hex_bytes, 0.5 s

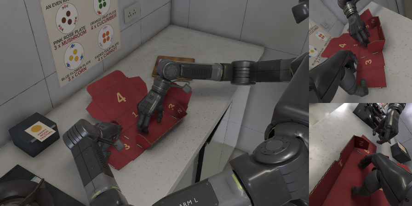R -9 761 831, -1 100 0, -67 0 -75, 62, tips 15 6 124, 24 83 125, 6 83 125, -10 40 66, -22 39 59. L -137 733 692, 5 99 16, -33 17 -93, 31, tips 16 -15 107, 16 -78 107, 6 -44 74, -10 -40 66, -21 -39 60. Base. Camera 777, 0 62 79, 100 0 0

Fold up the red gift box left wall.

7FA8008038008008004C47FD8118058008278067FD81E8028008008008008008007B98FC95D6EC8017F9AE3800800800800800800800800800800800800800800800800800800
